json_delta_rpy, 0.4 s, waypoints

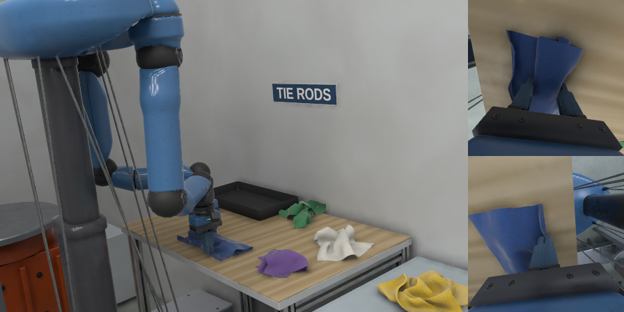R 265 -58 880, 0 0 -100, -100 2 0, 2. L 336 56 878, 0 0 -100, 100 -1 0, 48. Base. Camera -632 -1452 1544, 58 78 -22, 79 -61 -9

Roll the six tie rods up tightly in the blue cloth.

{"right": {"position": {"x": 0.4, "y": 0.0, "z": 0.0}, "rotation": {"roll": 0.1, "pitch": 0.0, "yaw": 0.0}, "grip": 0.00}, "left": {"position": {"x": 0.2, "y": 0.0, "z": -1.2}, "rotation": {"roll": 0.0, "pitch": 0.5, "yaw": -0.1}, "grip": 0.40}, "base": {"forward": 0.2, "left": 0.1, "turn_left": 0.0}}
